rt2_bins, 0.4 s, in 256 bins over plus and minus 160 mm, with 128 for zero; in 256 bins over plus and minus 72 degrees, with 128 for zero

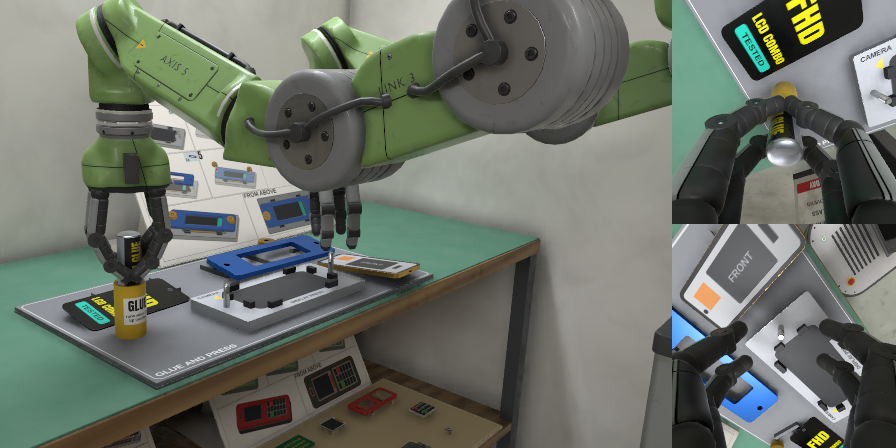R 440 -104 936, -4 -1 -100, -77 64 3, 63, tips 18 -40 147, 18 39 147, -18 40 147, -18 -40 146. L 485 206 942, 0 0 -100, -44 -90 0, 0, tips 19 6 147, 18 -6 147, -18 -6 147, -18 6 147. Base. Camera -182 646 1192, 62 -75 -24, -76 -64 4

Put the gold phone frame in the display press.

0 127 109 125 127 129 103 84 128 120 128 128 137 128 128 136 128 128 120 128 128 128 128 128 128 128 255 127 127 127 128 129 127 128 130 127 128 127 127 128 128 128
